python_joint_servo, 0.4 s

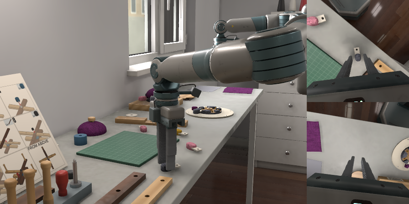R joints 101 55 -104 84 -83 86 -164, 654 -447 932, 0 0 -100, -20 98 0, 27. L joints 107 100 -119 123 -100 81 -98, 345 561 824, 0 0 -100, -85 53 1, 44. Torso joints 655. Base. Camera -184 1384 1195, 56 -80 -20, -82 -57 -1
right.servo_j([1.759, 0.962, -1.813, 1.458, -1.456, 1.495, -2.867])
right.gripper.move(0.027)
left.servo_j([1.860, 1.754, -2.076, 2.149, -1.741, 1.418, -1.712])
left.gripper.move(0.044)
torso.move(0.655)
base.move(0.000, 0.000, 0.000)

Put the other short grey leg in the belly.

left.servo_j([1.846, 1.752, -2.090, 2.141, -1.748, 1.386, -1.717])
left.gripper.move(0.004)
